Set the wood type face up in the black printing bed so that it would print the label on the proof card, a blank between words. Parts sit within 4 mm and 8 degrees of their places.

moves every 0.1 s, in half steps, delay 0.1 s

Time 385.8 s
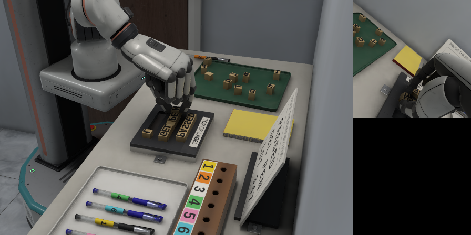C534 R492640467511599494595488473003t530547676i530584678m507557590r486554583l470554578e427545569

Rt502495500i500499500
Rt503492500i500500501
Rt504490499i500500499
Rt502495500i500500499
Rt498501500i500501499
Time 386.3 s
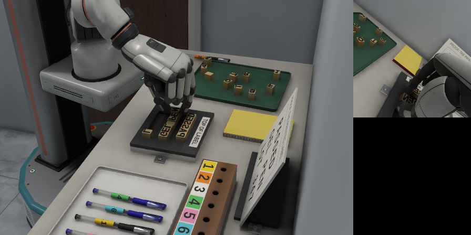C534 R492640467511599494595488473010t533540676i530584679m507557590r486554583l470554578e428545569

Rt497505500
Rt497504500
Ri500501500
Rt498501501
hold
hold
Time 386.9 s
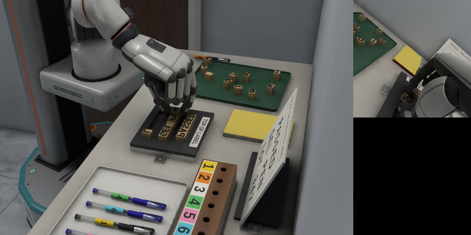C534 R492640467511599494595488473008t529542677i530586678m507557590r486554583l470554578e428545569

hold
hold
R500480502
R500464502
R500464502503502508500
R500474500508502519500
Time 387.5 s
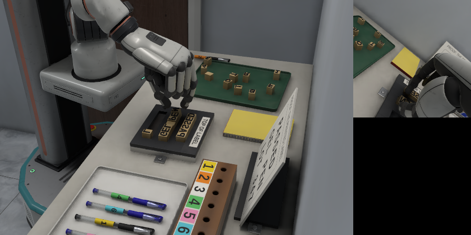C534 R492636467510599494595488472008t529542677i530586678m507557590r486554583l470554578e427545570

R500478500511502527500
R496484502509502529500
R494490503507502525500
R492496503506502521500
R492502503506502515500
